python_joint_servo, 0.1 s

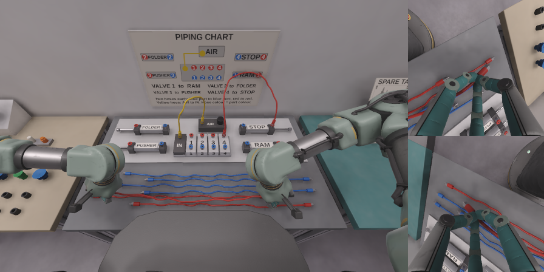R joints 86 34 -120 136 107 -115 60, 308 -239 103, 1 -40 -92, 10 91 -40, 0, tips 0 -4 143, 6 2 147, -8 1 146. L joints 78 55 -110 136 101 -122 41, 326 332 103, 4 40 -92, -7 92 39, 0, tips 0 6 144, 8 0 148, -7 -1 148. Torso joints 459. Base. Head 0 50. Camera 103 1 670, 64 0 -77, 0 -100 0
right.servo_j([1.493, 0.594, -2.094, 2.376, 1.875, -2.005, 1.055])
right.gripper.move(0.000)
right.move_thumb(0.000, -0.004, 0.143)
right.move_index(0.006, 0.002, 0.147)
right.move_middle(-0.008, 0.001, 0.146)
left.servo_j([1.357, 0.962, -1.913, 2.374, 1.760, -2.129, 0.722])
left.gripper.move(0.000)
left.move_thumb(0.000, 0.006, 0.144)
left.move_index(0.008, 0.000, 0.148)
left.move_middle(-0.007, -0.001, 0.148)
torso.move(0.459)
base.move(0.000, 0.000, 0.000)
head.move(0.000, 0.874)

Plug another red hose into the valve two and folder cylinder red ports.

right.servo_j([1.507, 0.745, -1.940, 2.384, 1.823, -1.899, 0.901])
right.gripper.move(0.037)
right.move_thumb(0.000, 0.016, 0.128)
right.move_index(-0.029, -0.017, 0.113)
right.move_middle(0.026, -0.015, 0.115)
left.servo_j([1.353, 1.140, -1.751, 2.381, 1.699, -1.922, 0.501])
left.gripper.move(0.010)
left.move_thumb(0.000, -0.003, 0.139)
left.move_index(-0.015, 0.009, 0.133)
left.move_middle(0.016, 0.009, 0.132)
